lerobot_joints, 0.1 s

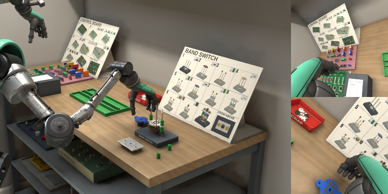R joints -14 47 54 110 48 -84 12, 366 -608 908, 0 1 -100, 85 -53 0, 62, tips 15 8 124, 21 85 125, 4 85 125, -13 86 122, -28 88 109. L joints 121 13 -81 90 -105 95 -105, 506 -67 1127, 0 0 -100, -100 0 0, 96, tips 15 12 123, 21 -106 124, 4 -106 125, -13 -107 122, -28 -104 102. Torso joints 211. Base. Camera -1091 -1107 1525, 89 30 -34, 32 -95 1
{"right_j1.pos": -13.9, "right_j2.pos": 46.6, "right_j3.pos": 54.3, "right_j4.pos": 110.0, "right_j5.pos": 47.8, "right_j6.pos": -84.2, "right_j7.pos": 12.0, "right_grip.pos": 65, "right_thumb_x.pos": 14.8, "right_thumb_y.pos": 7.9, "right_thumb_z.pos": 124.2, "right_index_x.pos": 20.9, "right_index_y.pos": 85.2, "right_index_z.pos": 125.4, "right_middle_x.pos": 3.5, "right_middle_y.pos": 85.1, "right_middle_z.pos": 125.0, "right_ring_x.pos": -12.6, "right_ring_y.pos": 85.7, "right_ring_z.pos": 121.7, "right_little_x.pos": -27.8, "right_little_y.pos": 88.1, "right_little_z.pos": 109.3, "left_j1.pos": 120.9, "left_j2.pos": 12.8, "left_j3.pos": -80.9, "left_j4.pos": 89.9, "left_j5.pos": -105.2, "left_j6.pos": 95.4, "left_j7.pos": -104.8, "left_grip.pos": 100, "left_thumb_x.pos": 15.1, "left_thumb_y.pos": 12.0, "left_thumb_z.pos": 123.1, "left_index_x.pos": 21.1, "left_index_y.pos": -105.7, "left_index_z.pos": 124.2, "left_middle_x.pos": 4.0, "left_middle_y.pos": -106.2, "left_middle_z.pos": 125.3, "left_ring_x.pos": -12.5, "left_ring_y.pos": -106.9, "left_ring_z.pos": 121.5, "left_little_x.pos": -28.2, "left_little_y.pos": -104.4, "left_little_z.pos": 102.2, "t1.pos": 210.8, "forward.pos": 0.0, "left.pos": 0.0, "turn_left.pos": 0.0}

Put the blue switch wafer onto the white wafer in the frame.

{"right_j1.pos": -15.5, "right_j2.pos": 44.7, "right_j3.pos": 52.4, "right_j4.pos": 109.4, "right_j5.pos": 46.5, "right_j6.pos": -80.4, "right_j7.pos": 11.9, "right_grip.pos": 65, "right_thumb_x.pos": 14.9, "right_thumb_y.pos": 8.0, "right_thumb_z.pos": 124.2, "right_index_x.pos": 20.9, "right_index_y.pos": 85.4, "right_index_z.pos": 125.4, "right_middle_x.pos": 3.5, "right_middle_y.pos": 85.3, "right_middle_z.pos": 125.0, "right_ring_x.pos": -12.8, "right_ring_y.pos": 85.8, "right_ring_z.pos": 121.7, "right_little_x.pos": -27.7, "right_little_y.pos": 88.0, "right_little_z.pos": 109.3, "left_j1.pos": 120.7, "left_j2.pos": 12.8, "left_j3.pos": -81.0, "left_j4.pos": 90.0, "left_j5.pos": -105.3, "left_j6.pos": 95.3, "left_j7.pos": -104.8, "left_grip.pos": 100, "left_thumb_x.pos": 15.0, "left_thumb_y.pos": 12.0, "left_thumb_z.pos": 123.1, "left_index_x.pos": 21.1, "left_index_y.pos": -105.7, "left_index_z.pos": 124.2, "left_middle_x.pos": 3.9, "left_middle_y.pos": -106.2, "left_middle_z.pos": 125.3, "left_ring_x.pos": -12.6, "left_ring_y.pos": -106.9, "left_ring_z.pos": 121.5, "left_little_x.pos": -28.2, "left_little_y.pos": -104.4, "left_little_z.pos": 102.2, "t1.pos": 212.1, "forward.pos": -0.1, "left.pos": 0.0, "turn_left.pos": 0.0}
